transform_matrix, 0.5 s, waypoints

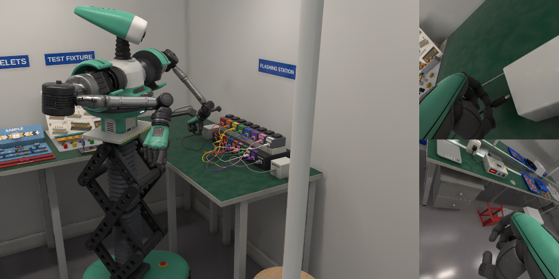R 375 -364 251, 0 0 -100, 26 -97 0, 8, tips 17 30 106, 18 64 108, 6 43 74, -10 40 66, -21 39 60. L 78 599 29, -4 -4 -100, 89 -46 -1, 0, tips 16 -40 106, 19 -54 109, 7 -45 63, -10 -43 56, -22 -42 51. Base. Camera 965 -1440 763, -35 88 -32, 93 37 0
right matrix: 0.967 0.256 -0.002 0.375 0.256 -0.967 -0.004 -0.364 -0.003 0.003 -1.000 0.251; gripper: 0.008; thumb: 0.017 0.030 0.106; index: 0.018 0.064 0.108; middle: 0.006 0.043 0.074; ring: -0.010 0.040 0.066; little: -0.021 0.039 0.060
left matrix: 0.460 0.887 -0.039 0.078 0.886 -0.462 -0.043 0.599 -0.056 -0.014 -0.998 0.029; gripper: 0.000; thumb: 0.016 -0.040 0.106; index: 0.019 -0.054 0.109; middle: 0.007 -0.045 0.063; ring: -0.010 -0.043 0.056; little: -0.022 -0.042 0.051
base: 0.000 0.000 0.000

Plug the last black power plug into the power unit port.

right matrix: 0.967 0.256 -0.002 0.375 0.256 -0.967 -0.004 -0.364 -0.003 0.003 -1.000 0.250; gripper: 0.009; index: 0.017 0.064 0.108; middle: 0.006 0.043 0.073
left matrix: 0.360 0.930 -0.074 0.081 0.925 -0.366 -0.103 0.600 -0.123 -0.031 -0.992 0.029; thumb: 0.019 -0.052 0.100; index: 0.021 -0.043 0.101
